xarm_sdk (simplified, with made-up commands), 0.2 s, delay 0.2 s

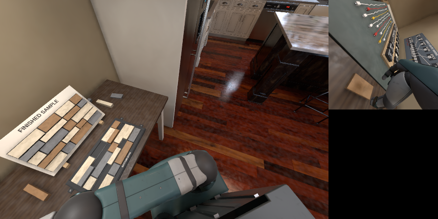R 15 780 902, 36 24 -90, -56 83 0, 35, tips 15 13 124, 15 81 126, 7 43 74. Base. Camera 10 149 1573, 57 -20 -80, -33 -94 0
arm.set_servo_cartesian([14.6, 780.0, 902.0, 179.9, 25.7, -146.2])
arm.set_gripper_position(307)
arm.move_thumb(15.1, 12.7, 124.4)
arm.move_index(14.9, 81.4, 125.7)
arm.move_middle(6.6, 43.4, 74.1)
base.move(0.0, 0.0, 0.0)

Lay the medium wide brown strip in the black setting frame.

arm.set_servo_cartesian([14.9, 780.2, 883.8, 179.9, 25.5, -146.4])
arm.set_gripper_position(306)
arm.move_thumb(14.9, 12.5, 124.4)
arm.move_index(14.9, 81.6, 125.7)
arm.move_middle(6.5, 43.6, 73.7)
